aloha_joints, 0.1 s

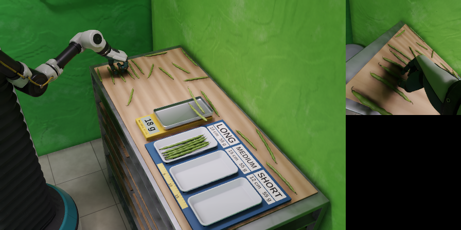R joints 25 -2 76 -23 -71 35, 574 -272 30, 0 0 -100, 83 -55 0, 8, tips 15 31 124, 16 63 125, 6 44 75, -10 40 66, -21 39 59. Torso joints 428. Base. Camera -517 -1202 966, 66 39 -65, 51 -86 0
[0.444, -0.034, 1.332, -0.397, -1.237, 0.618, 0.08, 0.015, 0.031, 0.124, 0.016, 0.063, 0.125, 0.006, 0.044, 0.075, -0.010, 0.040, 0.066, -0.021, 0.039, 0.059, 0.428, 0.000, 0.000, 0.000]

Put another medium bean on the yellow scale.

[0.439, -0.033, 1.316, -0.399, -1.218, 0.627, 0.08, 0.015, 0.031, 0.124, 0.015, 0.063, 0.126, 0.006, 0.044, 0.074, -0.010, 0.040, 0.065, -0.021, 0.039, 0.059, 0.428, 0.000, 0.000, 0.000]
